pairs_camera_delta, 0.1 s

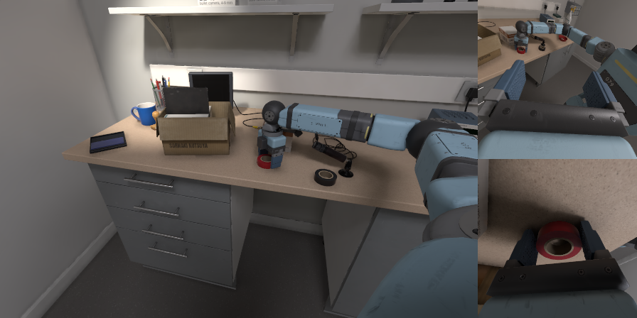R 110 1 784, -1 85 52, 47 47 -75, 66. L -344 -87 235, 92 -13 37, 39 38 -84, 94. Camera 1410, 0 -85 -53

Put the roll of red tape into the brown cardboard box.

R: position x=-1 y=-12 z=-7 grip=-3
